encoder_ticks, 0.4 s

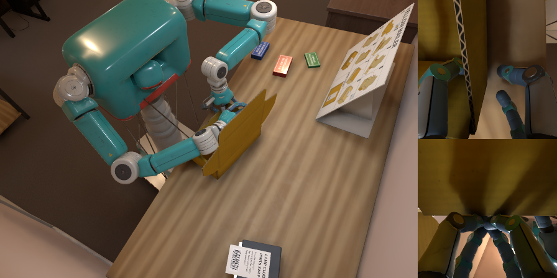R joints 52 18 -40 87 99 -43 -96, 483 108 104, 3 98 -18, -70 14 70, 2, tips 0 -8 122, 2 0 119, 0 8 122, -6 0 121. L joints 85 41 -75 119 -103 87 -43, 393 92 33, 15 0 -99, -73 -67 -11, 42, tips 0 25 123, 31 0 123, 0 -30 123, -26 0 123. Torso joints 325. Base. Camera 890 -416 939, -43 34 -83, 75 66 -12
2638,2254,1589,3033,3171,1558,959,2,0,-8,122,2,0,119,0,8,122,-6,0,121,3010,2520,1193,3397,882,3040,1555,42,0,25,123,31,0,123,0,-30,123,-26,0,123,325,0,0,2048

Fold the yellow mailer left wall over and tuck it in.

2631,2252,1588,3022,3173,1553,940,0,0,-4,120,0,0,118,0,0,118,-1,0,118,3007,2528,1193,3399,882,3039,1549,10,0,9,116,7,0,114,0,-7,113,-4,0,113,325,0,0,2048
